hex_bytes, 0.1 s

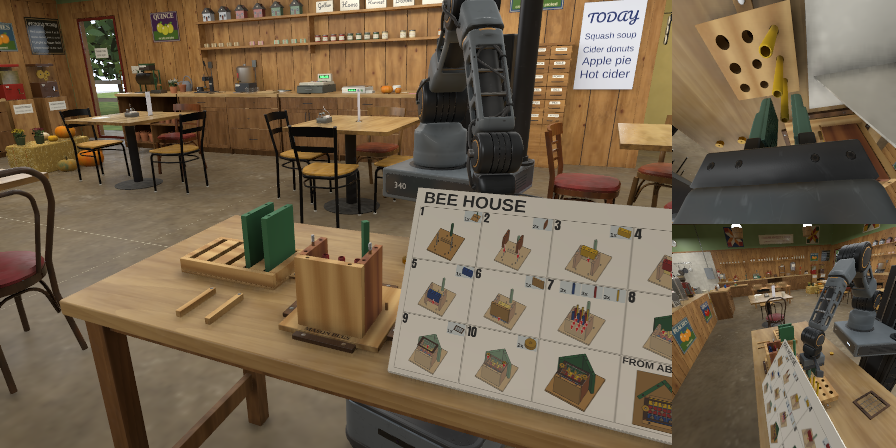R 268 342 788, 0 100 0, -42 0 -91, 19. Base. Camera 468, -1 33 94, 100 3 0

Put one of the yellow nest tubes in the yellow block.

800800800800800800E9D800800800
